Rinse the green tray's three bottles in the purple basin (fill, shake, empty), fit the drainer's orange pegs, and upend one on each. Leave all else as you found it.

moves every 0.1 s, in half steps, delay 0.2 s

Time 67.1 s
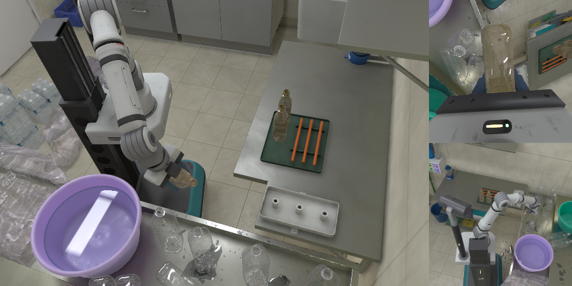C551 R450716389526596510563476574049e410618463

R368494462489572521500
R368494466487570518500
R375498474490562514500
R393502482492550512500
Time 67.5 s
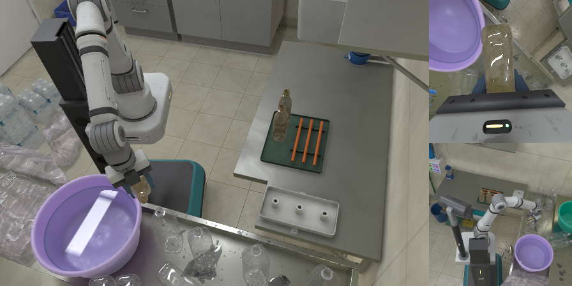C551 R426714381512599494592491539049e405615467

R424506490495534508500
R454506496498522505500
R480504497
hold
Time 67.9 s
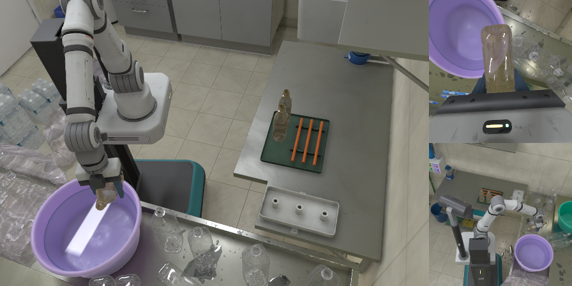C551 R405714378502599486600499506049e399614469

R500500500
hold
R498500501
R488506502500504500500
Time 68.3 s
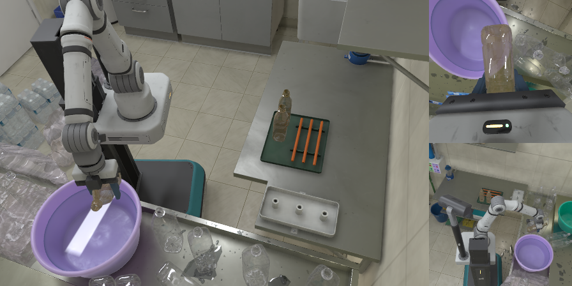C551 R404715378501599486600500505049e399614469

R472516506500508500500
R447528511500516500500
R425542517501524502500
R410564521504526500500
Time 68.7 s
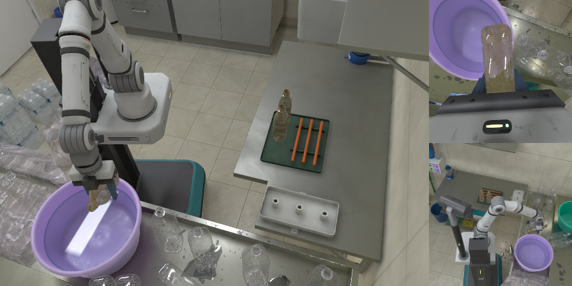C551 R398718379500599486600499499049e397614469

R408582522506526500500
R422598514510520498500
R441606507515514499500
R457614495516508498500
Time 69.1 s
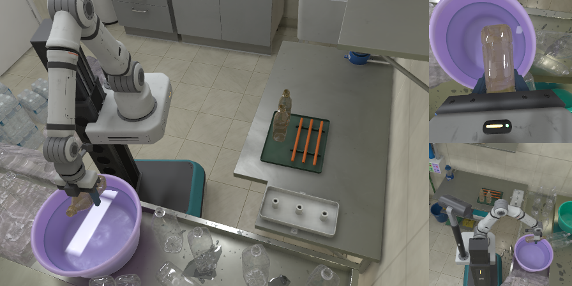C551 R380734383499600491598499481049e391618461

R468616484518504497500
R475616479518500497500
R477616479518500496500
R481606484514500497500
